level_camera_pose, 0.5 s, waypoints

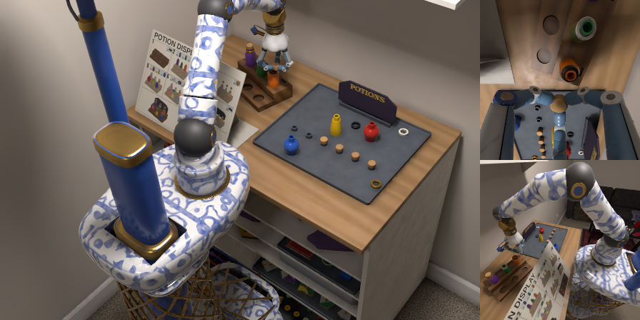R 33 1261 1677, 0 100 0, 95 0 33, 19, tips 0 -19 132, 14 8 132, -16 9 132. Base. Camera 1409, -5 71 70, 100 7 0
R508815669500600500595500533019t500500500i500500500m500500500 B500500500

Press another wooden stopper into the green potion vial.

R497818692500600501585499552005t500512493i483490487m517491488
